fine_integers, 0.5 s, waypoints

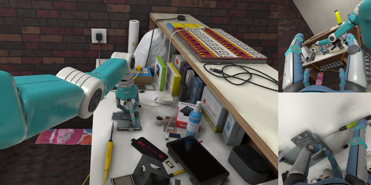R 587 -540 19, 9 -15 -98, 11 -98 16, 7, tips 0 -10 123, 93 0 112, 0 10 123, -96 0 109. L 339 61 396, 8 -99 -7, -95 -10 31, 126, tips 0 73 123, 73 0 123, 0 -73 123, -73 0 123. Camera -131 -443 528, 85 -16 -51, -14 -99 7
58703,-53971,1903,29784,1796,1192,678,0,-996,12304,9254,0,11176,0,1022,12343,-9587,0,10892,33859,6088,39578,14507,-9649,10082,12610,0,7274,12311,7281,0,12307,0,-7281,12307,-7281,0,12307

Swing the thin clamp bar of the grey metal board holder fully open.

58681,-53969,1848,29809,1794,1190,0,0,1727,10208,9047,0,11382,0,-2662,8849,-9087,0,11292,33864,6084,39572,14504,-9655,10088,12610,0,7274,12311,7282,0,12307,0,-7281,12307,-7282,0,12307
